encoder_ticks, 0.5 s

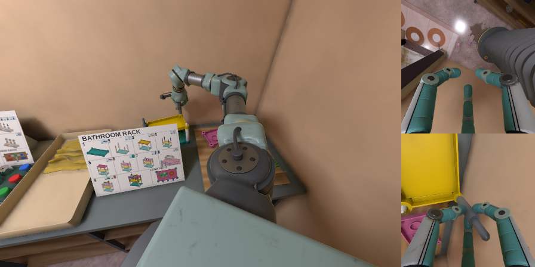R joints 75 79 -76 71 -134 83 -137, 473 -718 221, 27 -33 -91, 25 -89 39, 16, tips 0 -13 145, 15 9 145, -15 9 146. L joints 110 73 -81 136 -114 132 -72, 298 324 361, 0 0 -100, 0 -100 0, 34, tips 0 25 146, 21 -12 147, -21 -12 147. Torso joints 489. Base. Head -67 43. Camera 57 -77 681, 29 -68 -68, -92 -39 0
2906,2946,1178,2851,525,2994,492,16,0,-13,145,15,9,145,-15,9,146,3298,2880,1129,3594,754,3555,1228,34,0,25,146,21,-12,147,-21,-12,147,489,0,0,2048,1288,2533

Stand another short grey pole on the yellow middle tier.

2867,2933,1175,2827,549,2941,512,1,0,6,134,-11,-5,128,13,-7,126,3297,2874,1128,3590,753,3555,1230,34,0,25,147,22,-12,147,-22,-12,147,489,0,0,2048,1288,2533
